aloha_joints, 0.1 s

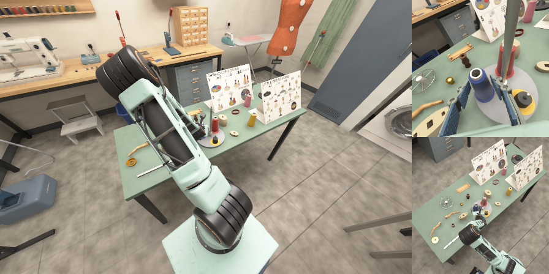R joints -12 46 -39 133 -2 -36 -143, 505 -273 88, 58 -49 -65, -65 -76 0, 57. Torso joints 350. Base. Camera -17 87 705, 53 -41 -74, -61 -79 0
[-0.210, 0.805, -0.676, 2.313, -0.038, -0.624, -2.500, 0.41, 0.350, 0.000, 0.000, 0.000]

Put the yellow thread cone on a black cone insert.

[-0.229, 0.776, -0.690, 2.334, -0.039, -0.615, -2.507, 0.41, 0.350, 0.000, 0.000, 0.000]
